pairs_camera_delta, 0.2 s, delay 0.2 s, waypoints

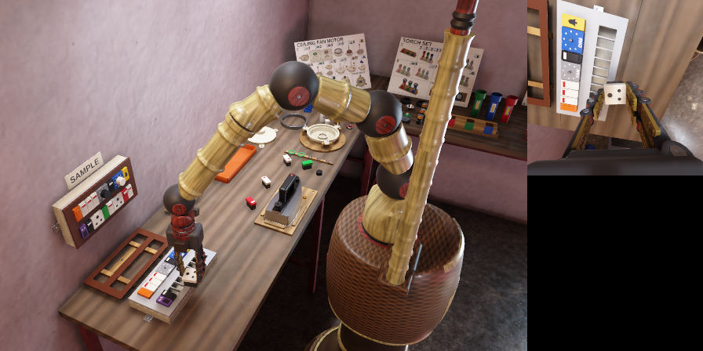R -214 282 1305, 1 80 61, 98 10 -15, 43. Base. Camera 1122, 0 -80 -61

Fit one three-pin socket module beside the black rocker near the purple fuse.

position x=-40 y=+5 z=-5 rotation rx=+0.3 ry=+9.3 rz=+7.9 grip=-10 | base forward=+0 left=+0 turn_left=+0.0
